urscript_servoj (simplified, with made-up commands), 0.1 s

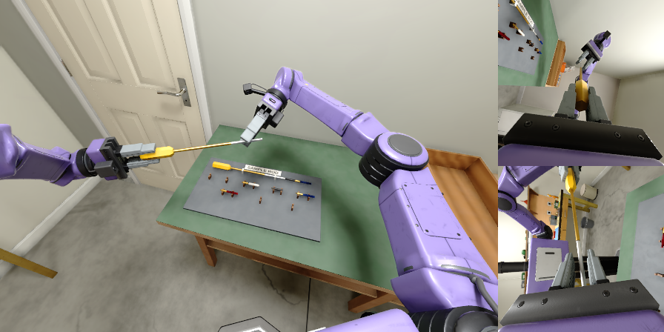R joints 94 27 91 50 107 136 -78, 536 -97 300, -59 71 -39, 54 0 -84, 26. L joints 134 -1 -17 93 142 -137 -172, 532 143 297, 0 -100 0, 8 0 100, 22. Torso joints 773. Base. Head -12 47. Camera 128 -17 639, 67 -14 -73, -21 -98 0
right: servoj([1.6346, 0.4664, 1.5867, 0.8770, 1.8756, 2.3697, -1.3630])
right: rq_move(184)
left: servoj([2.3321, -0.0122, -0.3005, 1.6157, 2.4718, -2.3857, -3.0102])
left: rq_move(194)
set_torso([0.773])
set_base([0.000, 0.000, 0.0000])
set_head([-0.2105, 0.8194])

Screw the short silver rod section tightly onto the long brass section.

right: servoj([1.6185, 0.5103, 1.6235, 0.9401, 1.9106, 2.2812, -1.3055])
left: servoj([2.3421, 0.0310, -0.2631, 1.6164, 2.3888, -2.3209, -2.7338])
left: rq_move(254)
set_base([0.000, 0.000, -0.0004])
